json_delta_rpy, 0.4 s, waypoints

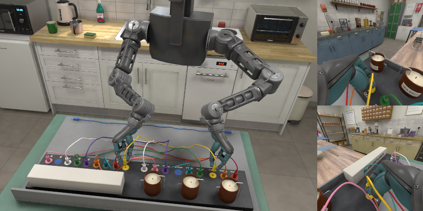R 733 -44 108, 47 28 -83, 51 -86 0, 2, tips 16 35 124, 16 59 125, 6 45 62, -11 43 55. L 656 317 109, 49 -19 -85, -33 -94 2, 2, tips 16 -35 124, 16 -58 126, 7 -45 63, -10 -43 55. Base. Camera 1387 269 899, -78 -21 -59, -28 96 3

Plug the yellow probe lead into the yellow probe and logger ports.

{"right": {"position": {"x": -2.0, "y": -0.3, "z": -4.1}, "rotation": {"roll": -1.6, "pitch": 0.1, "yaw": 0.0}, "grip": 0.00, "thumb": {"thumb_x": 0.3, "thumb_y": 9.3, "thumb_z": -3.0}, "index": {"index_x": 1.2, "index_y": -9.0, "index_z": -3.0}, "middle": {"middle_x": -0.1, "middle_y": 0.1, "middle_z": 0.0}, "ring": {"ring_x": 0.5, "ring_y": -0.4, "ring_z": 0.3}}, "left": {"position": {"x": 0.0, "y": 0.4, "z": -5.1}, "rotation": {"roll": 1.1, "pitch": 0.0, "yaw": 0.0}, "grip": 0.00, "thumb": {"thumb_x": 0.4, "thumb_y": -10.5, "thumb_z": -3.3}, "index": {"index_x": 1.5, "index_y": 11.6, "index_z": -3.9}, "middle": {"middle_x": 0.0, "middle_y": -0.1, "middle_z": 0.1}, "ring": {"ring_x": 0.0, "ring_y": 0.0, "ring_z": -0.1}}, "base": {"forward": -0.1, "left": 0.0, "turn_left": 0.0}}
